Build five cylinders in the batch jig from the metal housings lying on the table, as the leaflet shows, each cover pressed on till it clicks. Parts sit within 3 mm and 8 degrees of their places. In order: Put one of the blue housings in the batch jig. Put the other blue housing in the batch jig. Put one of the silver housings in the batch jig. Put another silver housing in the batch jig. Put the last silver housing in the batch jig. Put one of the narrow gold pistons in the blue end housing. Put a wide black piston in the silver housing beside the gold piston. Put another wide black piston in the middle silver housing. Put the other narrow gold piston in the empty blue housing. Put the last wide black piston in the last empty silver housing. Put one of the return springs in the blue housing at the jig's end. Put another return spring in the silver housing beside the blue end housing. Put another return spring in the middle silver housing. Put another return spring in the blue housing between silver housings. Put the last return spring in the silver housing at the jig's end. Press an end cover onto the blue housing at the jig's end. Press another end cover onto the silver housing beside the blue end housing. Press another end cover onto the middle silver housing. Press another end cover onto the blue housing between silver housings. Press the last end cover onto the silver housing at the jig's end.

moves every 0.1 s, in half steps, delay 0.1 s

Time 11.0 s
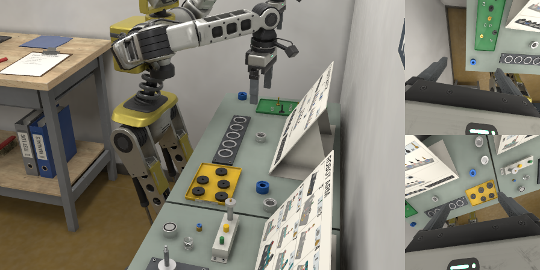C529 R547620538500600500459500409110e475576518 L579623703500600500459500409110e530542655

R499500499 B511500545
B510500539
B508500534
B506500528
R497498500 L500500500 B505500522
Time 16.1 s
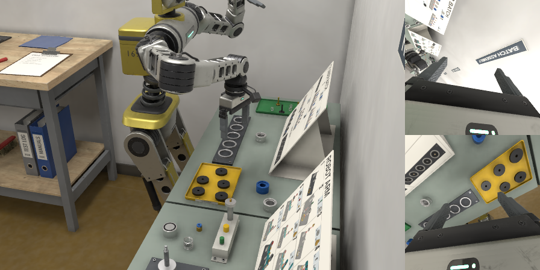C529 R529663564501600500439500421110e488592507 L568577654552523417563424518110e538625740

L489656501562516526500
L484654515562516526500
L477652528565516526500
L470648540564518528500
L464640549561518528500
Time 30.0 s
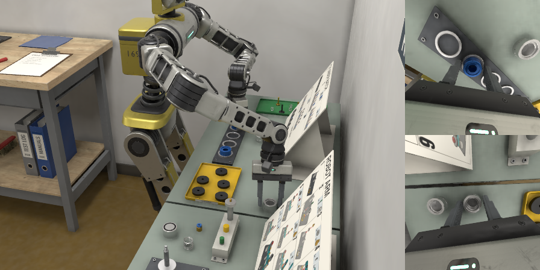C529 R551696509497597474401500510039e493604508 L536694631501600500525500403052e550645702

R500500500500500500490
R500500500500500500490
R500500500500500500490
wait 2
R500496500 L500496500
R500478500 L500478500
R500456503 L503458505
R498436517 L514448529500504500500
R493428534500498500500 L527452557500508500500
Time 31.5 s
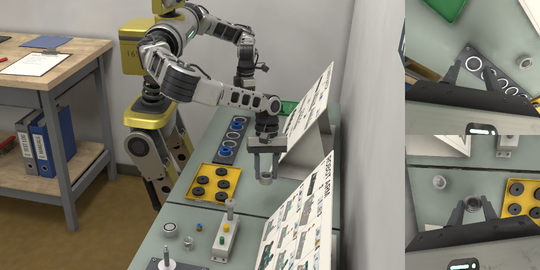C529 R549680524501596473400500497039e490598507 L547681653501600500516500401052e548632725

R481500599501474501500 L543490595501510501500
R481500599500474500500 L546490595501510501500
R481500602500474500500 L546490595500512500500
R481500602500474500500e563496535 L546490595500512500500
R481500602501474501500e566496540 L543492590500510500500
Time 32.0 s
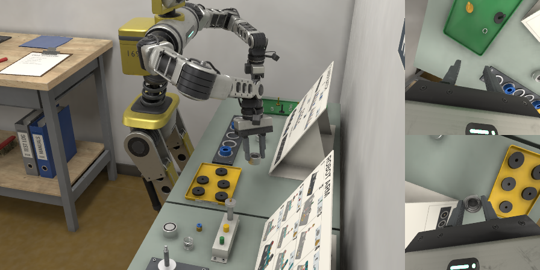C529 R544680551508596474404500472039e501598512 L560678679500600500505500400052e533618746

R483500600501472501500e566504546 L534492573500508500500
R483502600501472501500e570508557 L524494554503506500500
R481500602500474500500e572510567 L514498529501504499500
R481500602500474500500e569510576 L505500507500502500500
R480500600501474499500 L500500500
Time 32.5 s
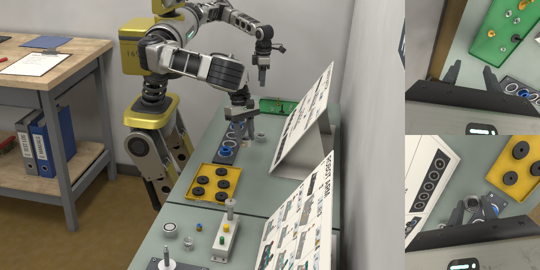C529 R539680579513596477414500449039e521599526 L568677696500600500498500400052e524611752

R480500600503474500500
R483500600501474501500
R484502596500474500500
R486516579500480500500
R489532557500486500500
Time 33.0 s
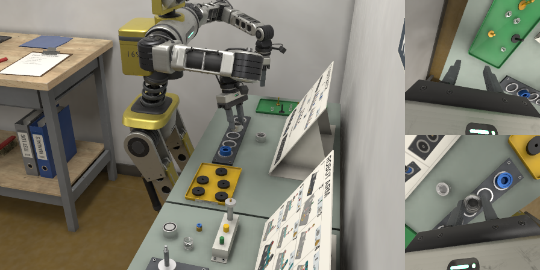C529 R534680607518597481429500429039e536603550 L568677696500600500498500400052e524612752

R495544530501492501500
R498544509
R500526500
R500508500
hold
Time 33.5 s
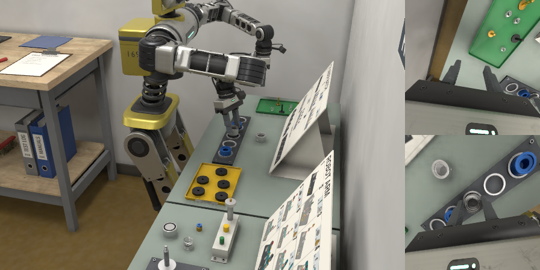C529 R533690615519597483434500425039e538610559 L568677696500600500498500400052e524612752

hold
R500500500
R500504500
R500508500
R499510501
R499508501
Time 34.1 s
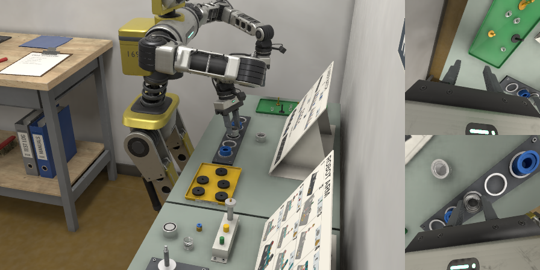C529 R533691615519597483434500425039e538611559 L568677696500600500498500400052e524612752

R499508499
R499508499
R500508500
R500508500
hold
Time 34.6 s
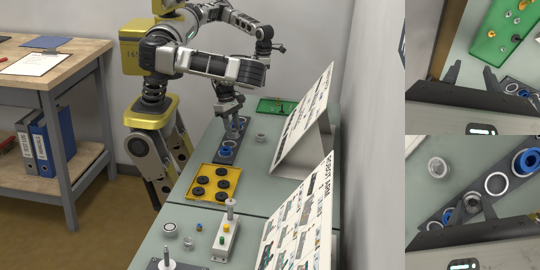C529 R533693615519597483434500425039e538613559 L568677696500600500498500400052e524612752

hold
hold
R500500500500500500513 L497502479500498500508
L495504455500496500500e530514481
L492506428500494500500e548524468
R500498500 L489506407500492500500e561536453
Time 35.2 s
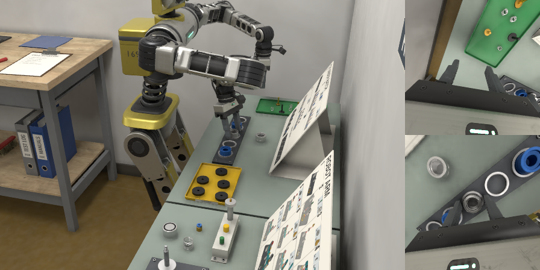C529 R533694615519597483434500424052e538613559 L567677691500600500499500400060e527613750

R500480500 L487508397500490500500e566544441
R501460496 L487508397500490500500e566542433
R501450472501498501500 L489508399500490500500
R498452445503496503500 L490508397500490500500
R498470421503492505500 L489510396500492500500
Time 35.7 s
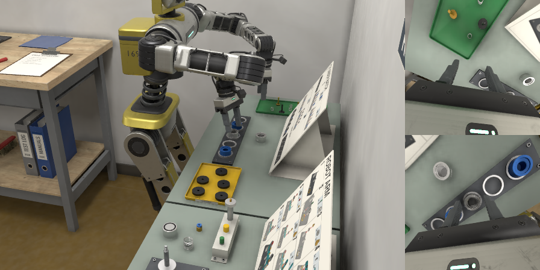C529 R533686612519597484435500424052e538608555 L564679664500600500508500400060e544624734

R501488406503492508500 L486508396499492499500
R502496399505492507500 L487508397499490499500
R500496398505492507500 L487508397500490500500
R500496398503492508500e411470404 L487508397500492500500e527516401
R500496398503492508500e402472415 L489508399499492499500e519510401
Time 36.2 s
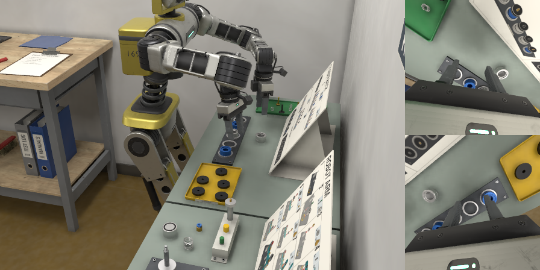C529 R532682587514598489441500419052e521599527 L560682636500600500517501401060e555633707

R499496400505492507500e389494420 L490510400499490499500e509512403
R499496400503492505500e382510431 L488516409500490500500e502510411
R500496398503492505500e382518446 L491530441e496514445
R500494398503490508500e392516462 L497538476
R499496400503490508500 L501528496
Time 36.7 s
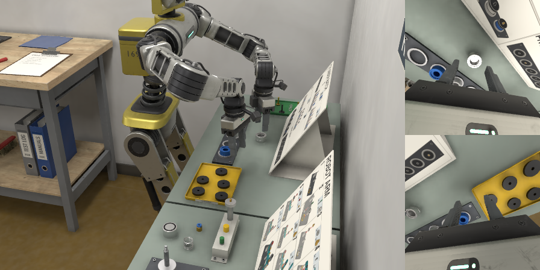C529 R532681559509599494447500415052e491598507 L557686612500600501525501403060e558636683

R500496398505492507500
R500496398503492508500
R500496404502492507500
R501496423502492504500
R500498446502494504500
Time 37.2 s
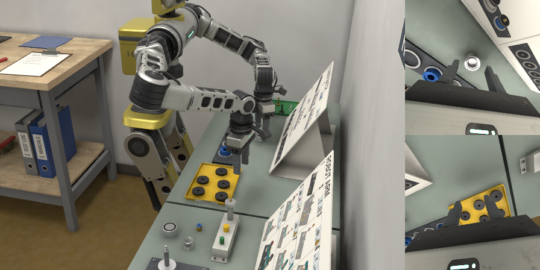C529 R532680532502600499454500411052e469601503 L557690611500600501525500403060e557638683

R500498470
hold
hold
hold
L500512500
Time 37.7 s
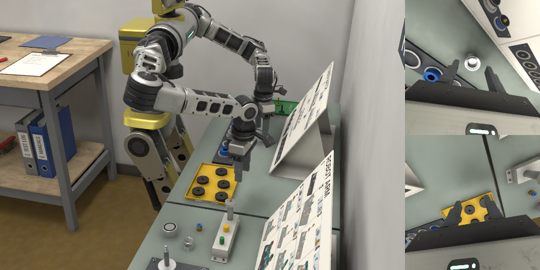C529 R532679524500600500456500410052e467601503 L557690611500600500524500403060e557638683

L500522500497500500500
L499526499
L500522500
L500516500
L500512500
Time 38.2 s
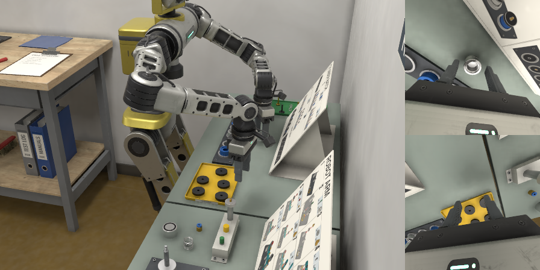C529 R532679524500600500456500410052e467601503 L557694611500600499524499403060e556640684

L500508500
hold
hold
L500500500500500500460
L500500500500500500460
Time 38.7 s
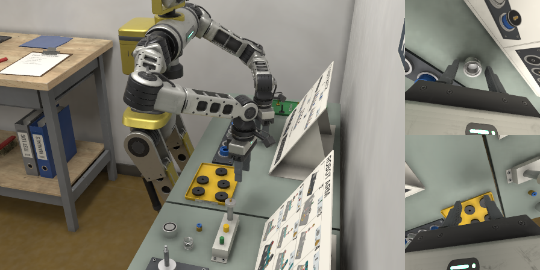C529 R532679524500600500456500410052e467601503 L557696611500600499524499403060e555641684

L500500500500500500460
L500500500500500500461
L500496500
L500476500
L497452503
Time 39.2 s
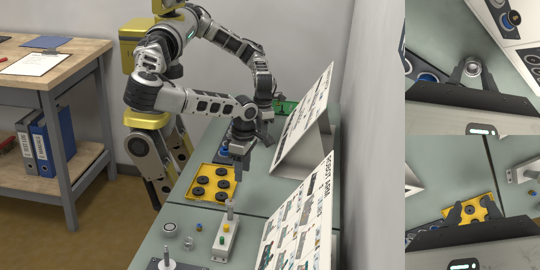C529 R532679524500600500456500410052e467601503 L557696611500600499524499403039e555641684

L491434519
L482428541
L468450568
L458480589e493492583
L453498597
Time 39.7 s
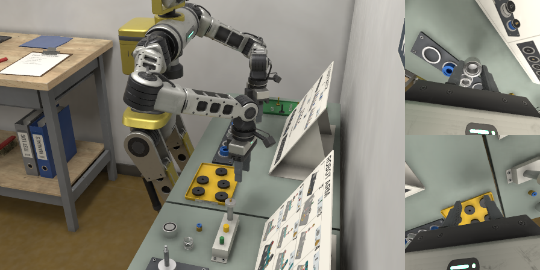C529 R532679524500600500456500410052e467601503 L552681622500600499524499403039e557636692

L453504597
L457516590
L463532580
L477544549
L490546518
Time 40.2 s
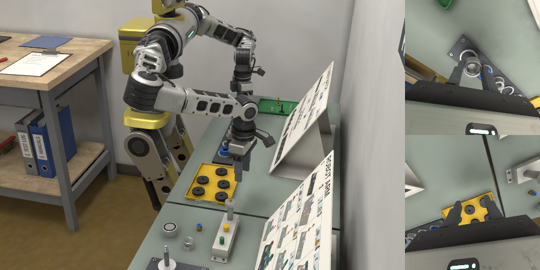C529 R532679524500600500456500410052e467601503 L541685646500600499525499403039e550636717

L499530501
L500512500
hold
hold
hold
L500504500
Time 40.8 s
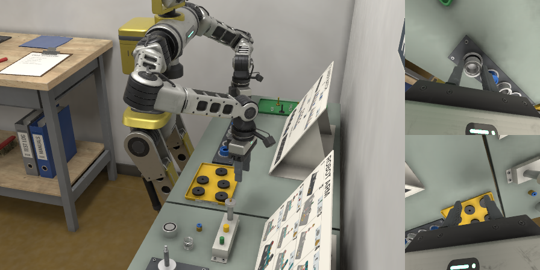C529 R532679524500600500456500410052e467601503 L541691647500600499524499403039e547638719

L500508500
L500510500
L500512500
L500512500
L500510500
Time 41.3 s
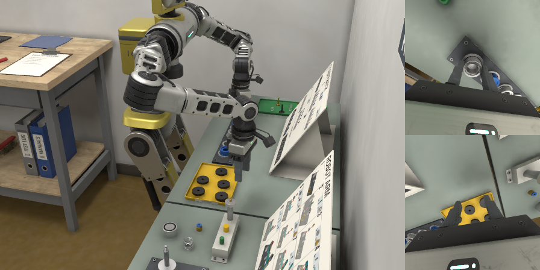C529 R532679524500600500456500410052e467601503 L541693647500600499525499403039e546639719

L500506500
hold
hold
R512502495499508499508 L500500500500500500513
R526504489496516496500
